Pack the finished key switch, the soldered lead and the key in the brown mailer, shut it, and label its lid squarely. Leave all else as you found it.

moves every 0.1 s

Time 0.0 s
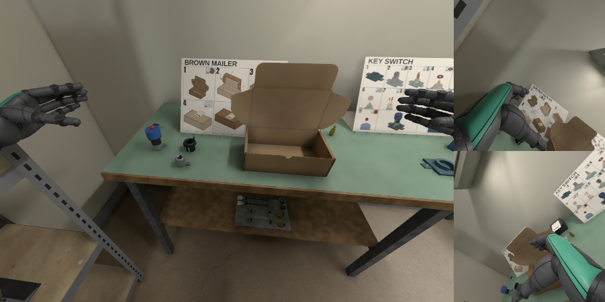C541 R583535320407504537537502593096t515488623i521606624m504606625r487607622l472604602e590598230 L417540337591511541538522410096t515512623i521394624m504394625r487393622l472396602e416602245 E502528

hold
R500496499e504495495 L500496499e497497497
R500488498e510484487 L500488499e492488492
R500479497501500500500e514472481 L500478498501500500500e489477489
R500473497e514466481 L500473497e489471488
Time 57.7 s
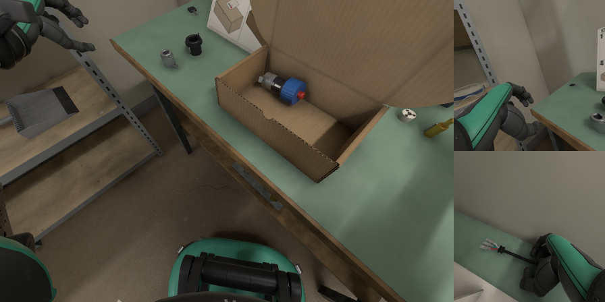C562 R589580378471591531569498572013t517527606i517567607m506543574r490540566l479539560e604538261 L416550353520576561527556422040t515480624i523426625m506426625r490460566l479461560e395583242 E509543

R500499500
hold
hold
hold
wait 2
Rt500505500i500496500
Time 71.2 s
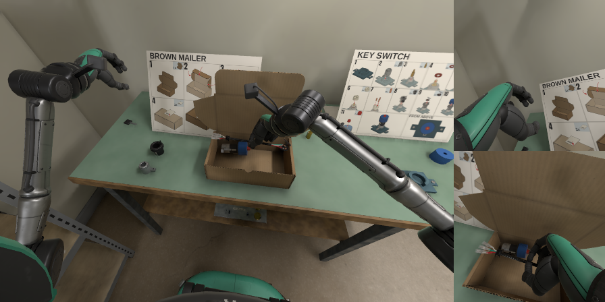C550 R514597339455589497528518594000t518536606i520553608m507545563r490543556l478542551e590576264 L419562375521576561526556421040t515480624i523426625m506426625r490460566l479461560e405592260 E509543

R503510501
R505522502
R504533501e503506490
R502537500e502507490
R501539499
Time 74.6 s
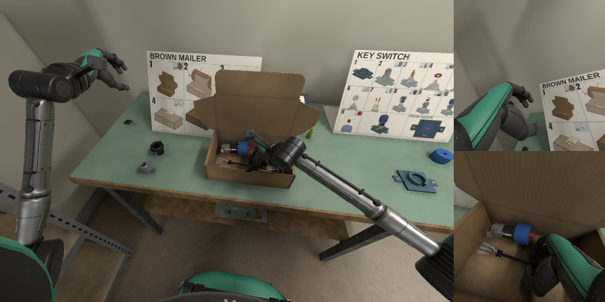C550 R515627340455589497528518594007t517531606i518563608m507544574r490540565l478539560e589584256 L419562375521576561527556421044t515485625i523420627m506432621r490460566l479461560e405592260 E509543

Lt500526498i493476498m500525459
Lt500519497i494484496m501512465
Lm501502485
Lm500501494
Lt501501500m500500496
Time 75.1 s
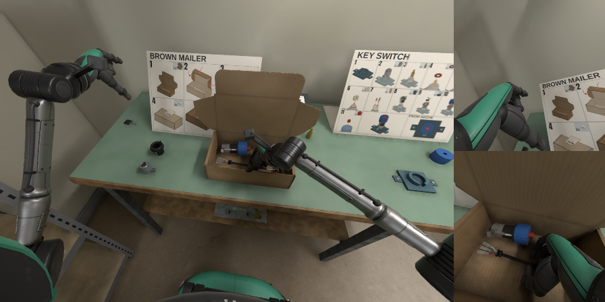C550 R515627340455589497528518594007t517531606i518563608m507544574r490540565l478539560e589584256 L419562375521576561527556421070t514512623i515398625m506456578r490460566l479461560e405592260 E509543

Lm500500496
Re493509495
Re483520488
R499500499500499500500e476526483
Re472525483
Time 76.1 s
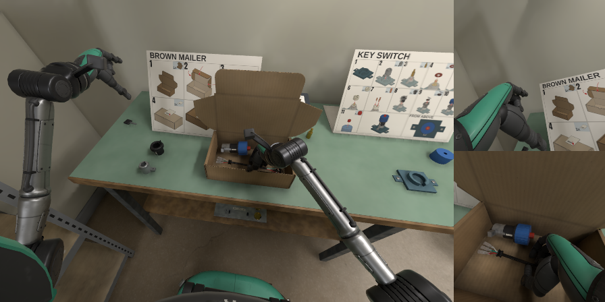C550 R515626340455589497528517595007t517531606i518563608m507544574r490540565l478539560e571599245 L419561375521576561527556421070t515512623i515398625m506456574r490460566l479461560e406592260 E509543

hold
R501497500 L499502501499500501500t500497501i500501500
R502486501 L493511507495502505500t500490501i500506500
R504472503 L485522514491505510500t500485501i500510500
R509457503501501500500 L478534521487508516500i500509499
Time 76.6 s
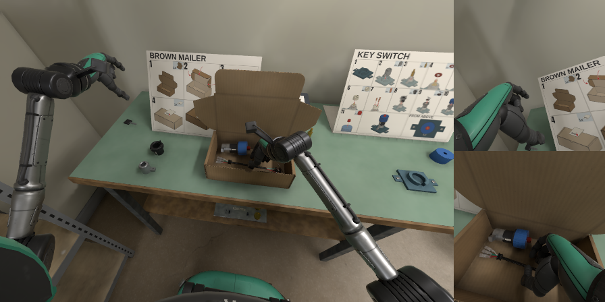C550 R516619341455589497528517594007t517531606i518563608m507544574r490540565l478539560e572598247 L415568378516583554518551416053t516500625i515407626m506456574r490460566l479461560e402589262 E509543

R517450500503502500500 L475542525484509521500t500492497i500510491
R530452494505502501500 L474547527484509524500t500491490i501512483
R542460489508503502500 L475549527485510525500t500488483i501511484
R552471487511504503500 L476551526486510527500i500503492
R558481488513506503500 L476551524488510528500i500502497
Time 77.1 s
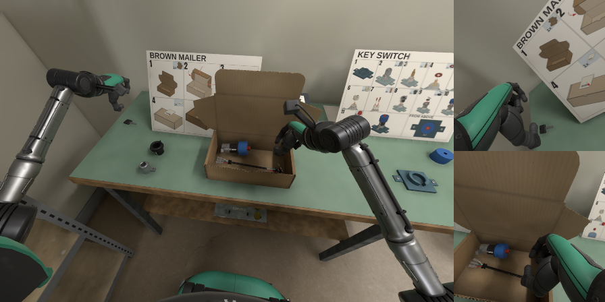C550 R535599337453587513533504594007t517531606i518563608m507544574r490540565l478539560e582596242 L400593391483594529486526405031t516485608i516422609m506456574r490460566l479461560e396577272 E509543

R562489492514506503500 L474550525490510529500t499499500
R562492497514506503500 L472549525491510528500t500491500i501510496m500500498r500499498l500500498
R562491502514506503500 L472545524494509526500t500498499i500503499m500500499r500500499l501500500
R560487505513506503500 L475541520496508523500t501491497i501508498m500500498r500500498l501500498
R555485506511505502500 L483534514498506517500t500503499i499495502m500500501r500500501l500500501
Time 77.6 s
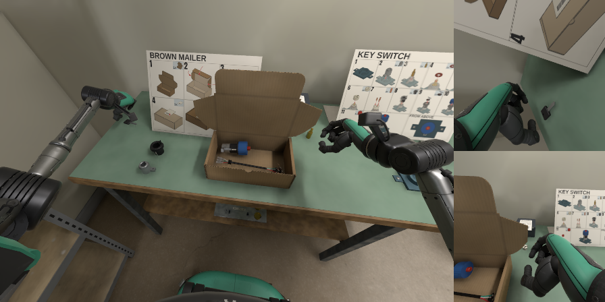C550 R566592338451579538543484589007t517531606i518563608m507544574r490540565l478539560e593593221 L384616401447582522465502406020t516478606i517430606m506456573r490460565l479461558e403572284 E509543

R548483507509504502500 L491526509499504510500l500500501
R538484506507503501500 L497514504500502505500t500505500
R526487505505502501500
R513493502 L501501500
R505497501501501500500
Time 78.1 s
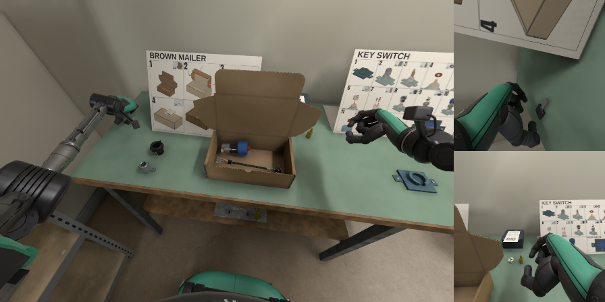C550 R581586340451574546547477586007t517531606i518563608m507544574r490540565l478539560e597590219 L383621403443579523463499407027t516482606i516424608m506456574r490460566l479461560e406572287 E509543

hold
hold
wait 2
L500500499
L499503499
L499505498
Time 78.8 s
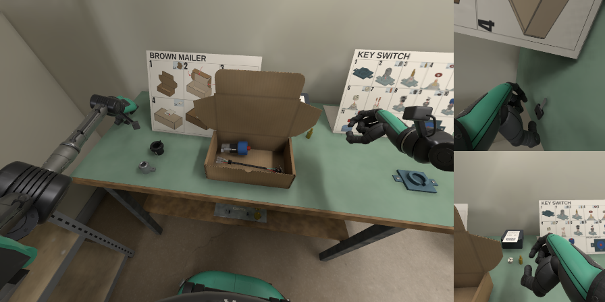C550 R581586340452574547547477585007t517531606i518563608m507544574r490540565l478539560e597590219 L382622403443579523463500407027t516482606i516424608m506456574r490460566l479461560e406572287 E509543

L499505498500501500500
L499505498
L498505498500501500500
L499506497500501500500
L499505498
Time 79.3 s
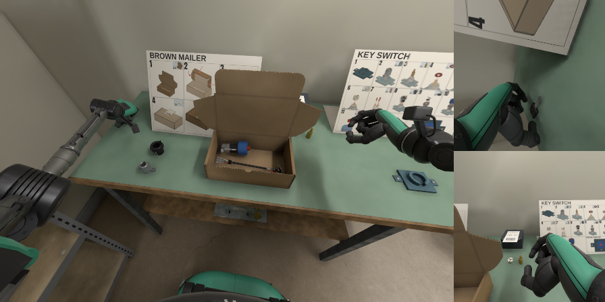C550 R581586340452574547547477585007t517531606i518563608m507544574r490540565l478539560e597590219 L382625402443579524461500408027t516482606i516424608m506456574r490460566l479461560e406573286 E509543

L500505499
L500506500
L500507499
L500506500
L500505500
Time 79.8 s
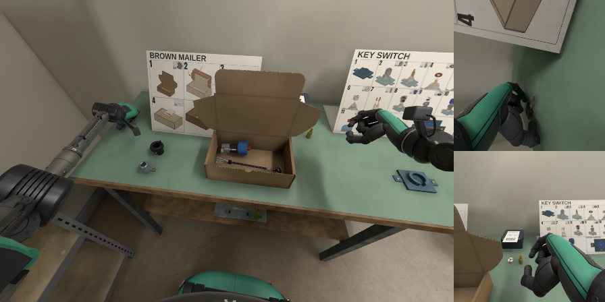C550 R581586340452574547547477585007t517531606i518563608m507544574r490540565l478539560e597590219 L382627402443579524461500408027t516482606i516424607m506456574r490460566l479461560e407574287 E509543

L500499499
L500499499
hold
hold
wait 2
Lt500498500i500502500
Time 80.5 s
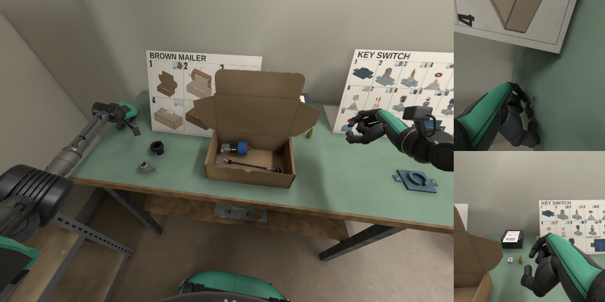C550 R581586340452574547547477585007t517531606i518563608m507544574r490540565l478539560e597590219 L382627401443579524461500408027t516482606i516424608m506456574r490460566l479461560e407574286 E509543

Lt501492500i501508500
Lt502488500i502512500
L500500500i502512500
Lt501494500i501505500
L500501500500501500500t500503500i500500499
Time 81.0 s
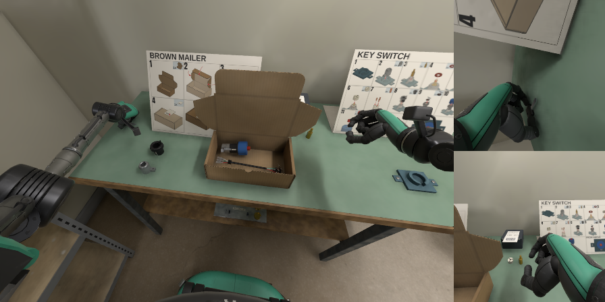C550 R581586340452574547547477585007t517531606i518563608m507544574r490540565l478539560e597590219 L382627402443579524461500408012t517473607i518434608m506456574r490460566l479461560e407574287 E509543

Lt499505499i500502498m500500499r500500499l500500499
Lt499503499i500504498m500500497r500500497l500500497
Ll501500497
Lt500499500i500504500m500500497r500500497
L500501500m500500497r500500497l501499498
Lm500500497l500500498
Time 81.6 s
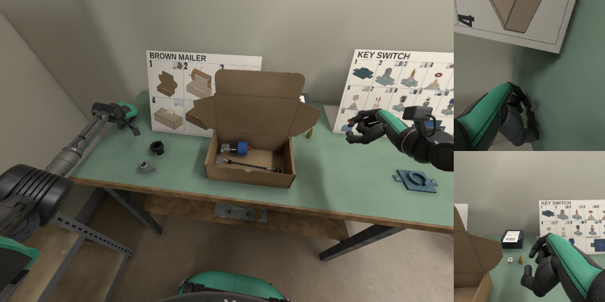C550 R581586340452574547547477585007t517531606i518563608m507544574r490540565l478539560e597590219 L382627402443579524460500408014t516476606i518437607m506456570r490460562l479461556e407574287 E509543

L499502499t501498499i501503500m500500497r500499498l500499498
Lt501497499r500499498
Li501504499m500500498l500499498
Lt500497499m500499498r500499498
Li501505498m500499498r499499498l500499498
Lm500499498r499499498
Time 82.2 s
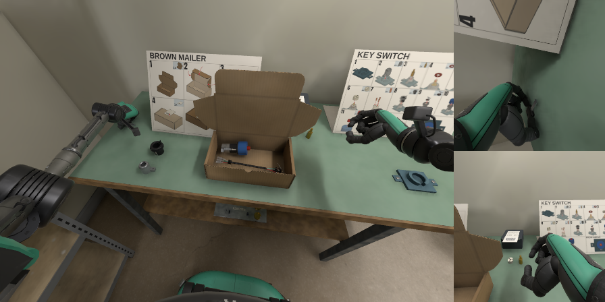C550 R581586340452574547547477585007t517531606i518563608m507544574r490540565l478539560e597590219 L382627402443579525460500408013t517474607i518436608m506455565r490458558l479459552e407574287 E509543

Lm500500498r500499498l500499498
L500502500
L500497500
L500490500
L502482498500501500500
L506477493500503500500t499501499i500504498m500500501l500500501
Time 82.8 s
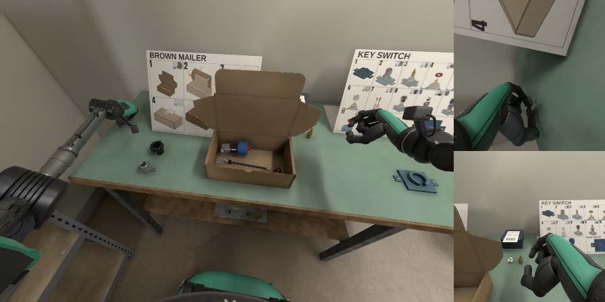C550 R581586340452574546547477585007t517531606i518563608m507544574r490540565l478539560e597590218 L383623401444579525459500409013t517474607i519436608m506455563r490457557l478458551e405573285 E509543

L516475483501508500500m500500502r500501502l500501502
L527475473500514499500i500504499m500501503l501501503
L537478465500519499500t500499499r500501502
L543479461500522499500t500498500
L547483460499522500500t500497499i501504498
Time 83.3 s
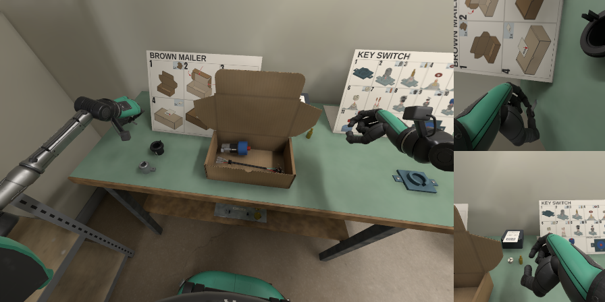C550 R581586340452574547547477585007t517531606i518563608m507544574r490540565l478539560e597590219 L400611387453578541435501424014t517476607i518437608m506456566r490459559l479459554e390573270 E509543

L548484461499522500500m500499499r499499499l500500499
L549486462499521499500t500497498i501505497m500499498r499499498l500499498
L549486463499521499500
L551486465499520499500m500500498r500499498l500499498
L552487467499519499500t499498499
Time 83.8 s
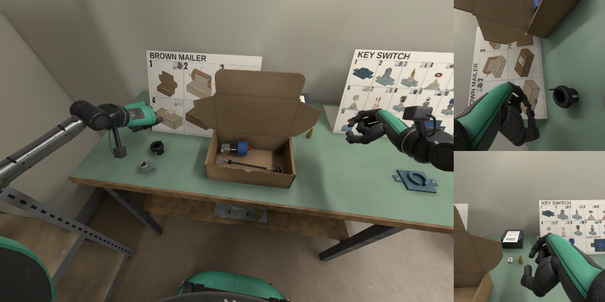C550 R581586340452574547547477585007t517531606i518563608m507544574r490540565l478539560e597590219 L426604369470578554412500452014t518475606i518437608m506455564r490457557l478458552e380566259 E509543

L554488470500519499500
L555489472500518499500
L557490475500517499500
L559490478500515499500
L560492480500514500500m500499499
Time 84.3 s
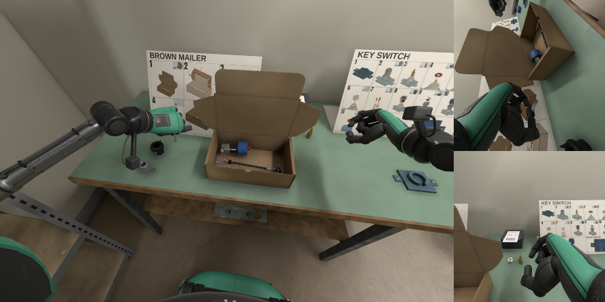C550 R581586340452574547547477585007t517531606i518563608m507544574r490540565l478539560e597590219 L455599356487578561402500479013t517475607i518437608m506456564r490457556l478458551e382567261 E509543

L560493483499513500500t499499499i500505498
L561495486500512499500t499500499i500504498m500500501r500501501l500501501
L562496489500512499500m500501503r500501502l501501502
L562499491500511500500m500501504r500501503l501501503
L562501494500510500500
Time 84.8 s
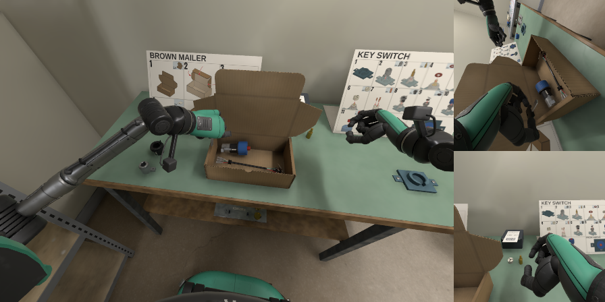C550 R581586340452574547547477585007t517531606i518563608m507544574r490540565l478539560e597590219 L487598349499579561400499499014t517476606i518437607m506456566r490458559l479459554e397578273 E509543

L562506495500509499500
L561509496500508499500t500498500
L559518498500507499500t500498499i501504498m500500499r500500499l500500499
L555526499501506500500t500497499i501505498
L543536500501505500500m500500498r500499498l500500498e534514501
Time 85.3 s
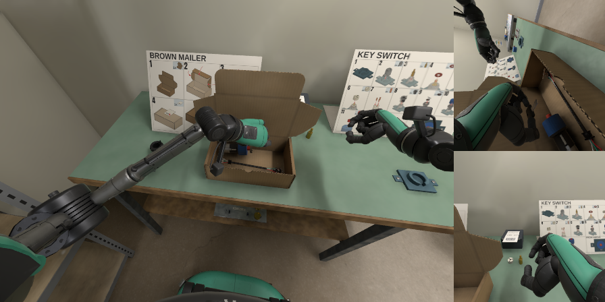C550 R581586340452574547547477585007t517531606i518563608m507544574r490540565l478539560e597590219 L517607348507579561401499512014t517475607i518437607m506456566r490458559l478459553e419586282 E509543

L530541500500504499500m500499498r500499498l500499498
L516538500m500499498r500499498
L507530500i501506497m500499498
L501518500
L500507500t499499499i501505498
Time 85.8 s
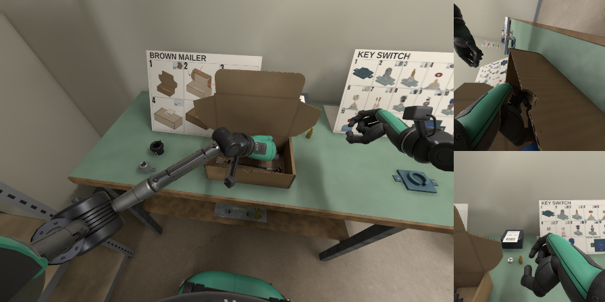C550 R581586340452574547547477585007t517531606i518563608m507544574r490540565l478539560e597590219 L524622348509579561401500515014t517475607i518437608m506455563r490457557l478458551e427590280 E509543

Lt499500499i501503498m500501502r500500501l501501501
Lm500501503r500501502l501501502
Lm500501504r500501503
L500502500i500503499l500501502
L501504500
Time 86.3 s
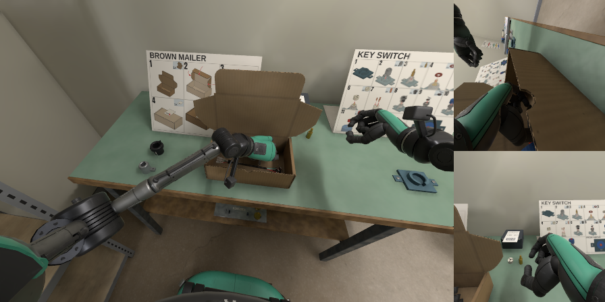C550 R581586340452574547547477585007t517531606i518563608m507544574r490540565l478539560e597590219 L524622348509579561401500515014t517476607i518437607m506456567r490458560l479460554e427590280 E509543

L502506500
L502506500
L502505499
L502505499
L501505500
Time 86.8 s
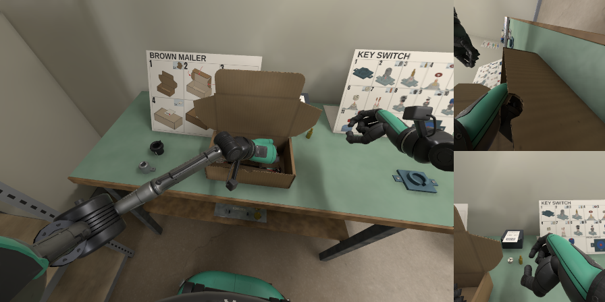C550 R581586340452574547547477585007t517531606i518563608m507544574r490540565l478539560e597590219 L525625348509579561401500515014t517476607i518437607m506456567r490458560l478460554e428591279 E509543

L501506500
hold
hold
hold
Li500502500
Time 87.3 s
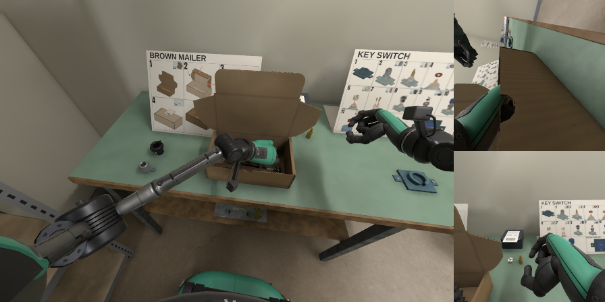C550 R581586340452574547547477585007t517531606i518563608m507544574r490540565l478539560e597590219 L525627348509579561401500515014t517476607i518437607m506456567r490458560l478460554e428591279 E509543

Lt500499500i500501500
Lt500501500i500499500
Lt500502500i500498500
Lt500503500i500498499
Lt500503500i500497500
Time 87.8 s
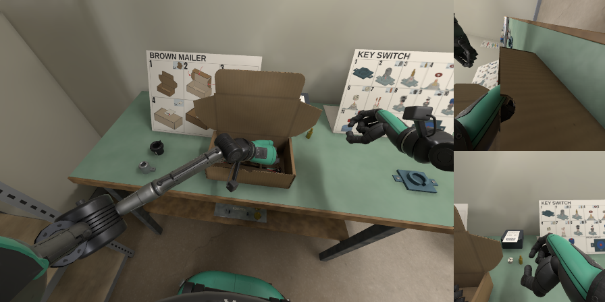C550 R581586340452574547547477585007t517531606i518563608m507544574r490540565l478539560e597590219 L525627348509579561401500515018t517478607i518435607m506456567r490458560l478460554e428591279 E509543

Li499494500m500500503r500500502l500500502
Lt500500499i499494500m500501505r500502503l500501503
Lt500498500m500501505r500501505l501501504
Lm500500504r500501503
Lt500499500r500500502
Lr500500502l500500501
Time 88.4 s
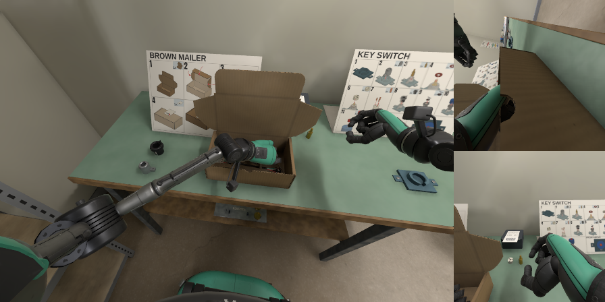C550 R581586340452574547547477585007t517531606i518563608m507544574r490540565l478539560e597590219 L525627348509579561401500515020t517478606i517429607m506456574r490460566l479461559e428591279 E509543

hold
hold
L497487499497492500500
L493475497493484499500
L490471496490477498500
L488476495488473497500
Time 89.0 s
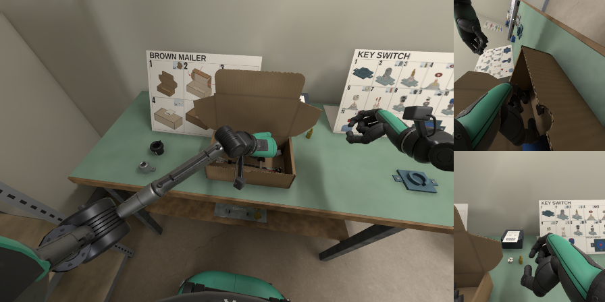C550 R581586340452574547547477585007t517531606i518563608m507544574r490540566l478539560e597590219 L522618347497585553400502491020t517478606i517429607m506456574r490460566l479461559e430592278 E509543

L486478494487470495500
L485478492488470494500
L484477491489470493500
L482476489489470492500
L480474486490470491500e503503495
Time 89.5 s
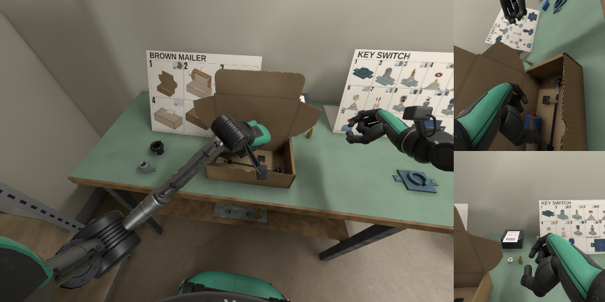C550 R581586340452574547547477585007t517531606i518563608m507544574r490540565l478539560e597590219 L513607341487595530419508442020t517478606i517429607m506456574r490460566l479461559e436597272 E509543

L478473483492470490500e500502496
L476472481493470490500
L475474479493470489500e500505491
L475475477495470488500e495502494
L474477477496471488500
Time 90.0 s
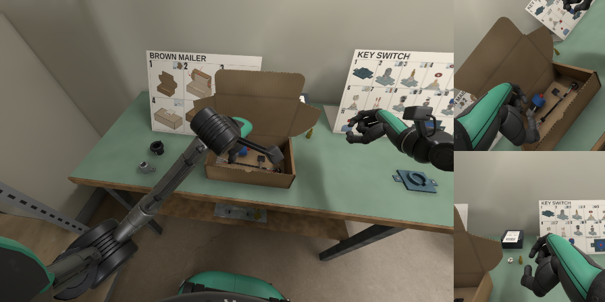C550 R581586340452574547547477585007t517531606i518563608m507544574r490540565l478539560e597590219 L502594330496599516462513409020t517478606i517429607m506456574r490460566l479461559e434599269 E509543

L477481479498475490500
L482485484498480492500
L491492491499488496500
L497497497
hold
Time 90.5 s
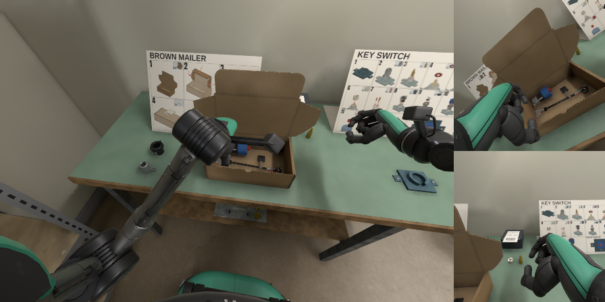C550 R581586340452574547547477585007t517531606i518563608m507544574r490540565l478539560e597590219 L496589325502599514486514402020t517478606i517429607m506456574r490460566l479461559e435601264 E509543

hold
hold
Lt500502504i500496506m500500504
Lt501511513i501486515m499495523
Lt500523517i503474516m499472544
Lt499530512i506475510m499446544
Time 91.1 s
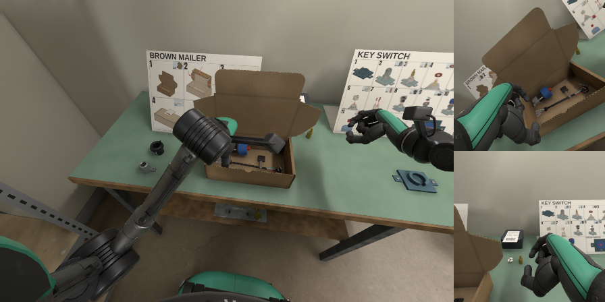C550 R581586340452574547547477585007t517531606i518563608m507544574r490540565l478539560e597590219 L496589325502599514485514402042t518489619i517413622m505451599r490460566l479461559e436600265 E509543

Lt499524504i506482502m500448526
Lt498512499m502463507
Lt499504499i502497499m501484500
Li501499500m501493500
hold
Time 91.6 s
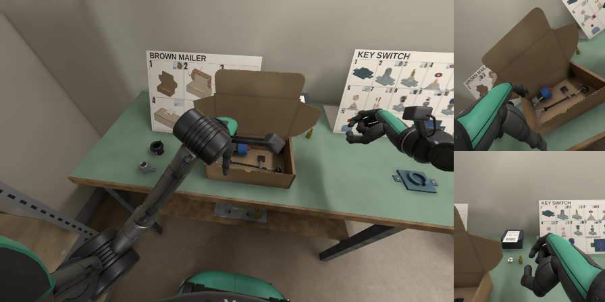C550 R581586340452574547547477585007t517531606i518563608m507544574r490540565l478539560e597590219 L496589325502599514485514402096t515512623i524394624m506394625r490460566l479461559e436600265 E509543

Rt500498504i499504505m499500504
Rt500488513i498516514m499502518
Rt501475518i500530517m498520541
Rt500464512i505535510m499552545
Rt499469504m501554531
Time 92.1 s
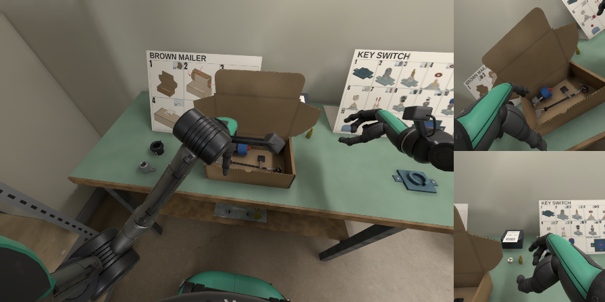C550 R581586340452574547547477585056t518507624i518593626m504563615r490540565l478539560e597590219 L496589325502599514485514402096t515512623i524394624m506393625r490460566l479461559e436600265 E509543

Rt497482499i506510499m502540510
Rt498492499i503505499m501520501
hold
hold
R499498500t500503501m500500499 Li500501500m500501500
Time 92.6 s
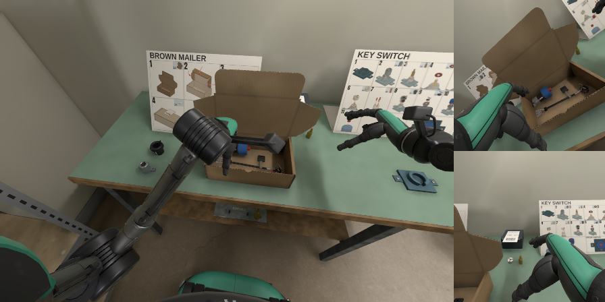C550 R581586340452574547547477585096t515488623i523606624m506606626r490540565l478539560e597590219 L496589325502599514485514402096t515512623i524394624m506393625r490460566l479461559e436600265 E509543

R492490502501499499500t500510501i500494501m500494499 L500502500t500494501i500506501m500506500
R484480504501497497500t500515501i500488501m500488499 L500504500t500489501i500511501m500512500
R477470507502496496500t500513500i500488500m500487500 L500505500t500489501i500514501m500512500
R472462508503495496500t499511500i500488500m500487501 L500505500t500488500i500512500m500512500
R470456510503494495500t499512500i500488500m500487501 L500506499t500488500i500511500m500512500
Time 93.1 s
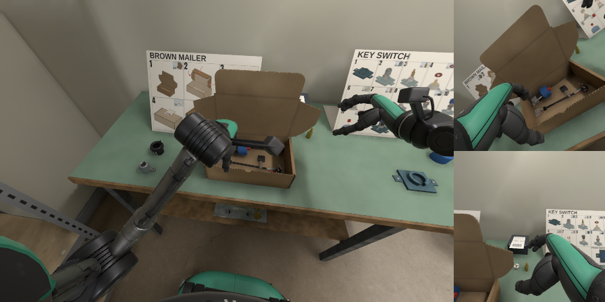C550 R572575343453575546542473587072t515504624i523592625m506592625r490540566l478539560e598589226 L496591325502599514485514402076t515499624i524410626m506407625r490460566l479461559e435601263 E509543

R468452511504493494500t500515500i500487500m500488500 L499506498t500488500i500510500m500512500
R468452512505492493500t500507500i500488500m500488500 L499506498t500487500i500511500m500512500
R466454513506492493500t500504500i500495500m500495500 L499505499t500488500i500511500m500512500
R465456515506492493500t500502500i500495500m500495500 L500505500t500490500i500511500m500512500
R463458516506492494500 L501505501t500492500i500506500m500505500
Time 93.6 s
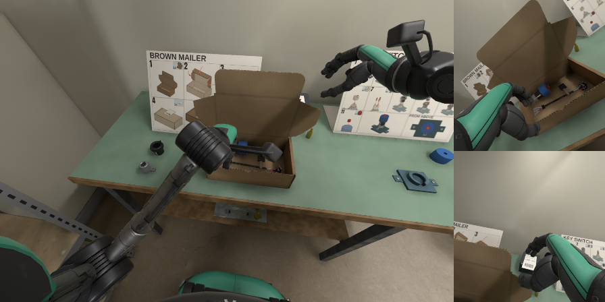C550 R555552349456577546526461589045t515517624i523577625m506577626r490540566l478539560e598581248 L496594324502599514485514402039t515481624i524427626m506427625r490460566l479461559e433602261 E509543

R463463515505493495500t500503500i500498500m500497499 L501506501t500498500i500504500m500504500
R464470514505494496500t501516497i500492499m500491498r500501498l501500498 L500505501t500497500
R471482511504495497500t500503500i500498500m500498500r500501500l501500500 L500505500t500497499i500503499m500503499
R478493508503496498500t500498500i500501500m501501500r500500501 L500504500t501487497i499507498m500507498r500500497l500499498
R489500504m501504501l500500501 L501504500t500499500i500499500m501500500r499500500l500500501
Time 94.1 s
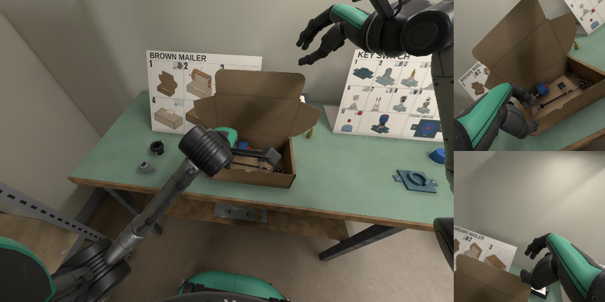C550 R540540356457577547514454588033t515524624i523572625m506572625r490540565l479539559e592575263 L496596325502599514485514402025t516473623i523433625m506432625r490460566l479461559e432602260 E509543

R496500502r500500501 L501503500i500498501m500498501l500500501
L500503500r500500501
L500503500i500499500
L500503500
L500503500
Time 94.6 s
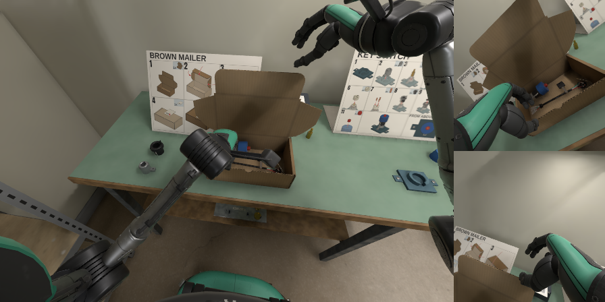C550 R538540357457577548513453587039t515520624i523574625m507574625r490540566l479539560e592575263 L496598325502599514485514402029t515475624i524431625m506431625r490460566l478461560e431602259 E509543

hold
hold
hold
R500511500 L500507499
R500523500 L500515499
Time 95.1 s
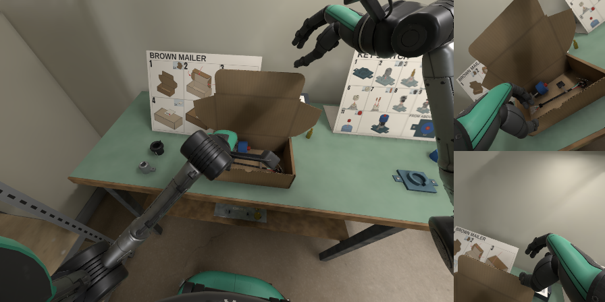C550 R538541357457577548513453587039t515520624i523574625m507574625r490540566l479539560e592576263 L496600325502599514485514402029t515475624i524431625m506431625r490460566l478461560e431602258 E509543

R500530501 L500519500
R501530502 L500519500
R501529504 L500518500
R501526504 L500516500
R500522504 L500509500
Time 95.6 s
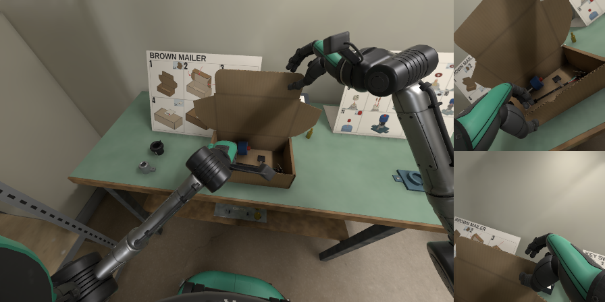C550 R539556358457577548513453587039t515520624i523574625m507574625r490540566l479539560e592582255 L496609325502599513485514402029t515475624i524431625m506431625r490460566l478461560e427603253 E509543

R500519504
R500512503
hold
hold
hold
R500500498t500506500i500495500m500494500 Lt500495500i500505500m500505500
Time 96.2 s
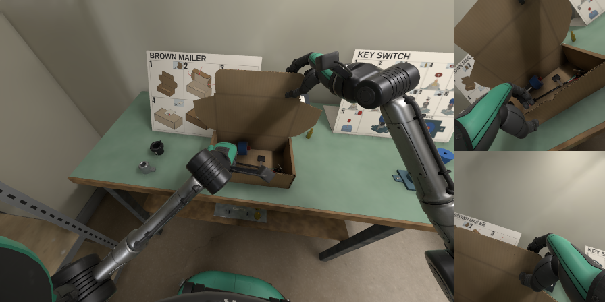C550 R539561359457577548513453587039t515520624i523574625m507574625r490540566l479539560e591584253 L496610325502599514485514402029t515475624i524431625m506431625r490460566l478461560e427603253 E509543

R500501497t500511500i500490500m500489500
R499502496t500512500i500489500m500488500 Lt500495500i500505500m500506500
R499502496t500511500i500488500m500488500 Lt500496500i500505500m500506500
R499502496t500508500i500495500m500495500 Lt500496500i500505500m500505500
R500503496502500500500t500503500i500495500m500496500 Li500505500m500506500
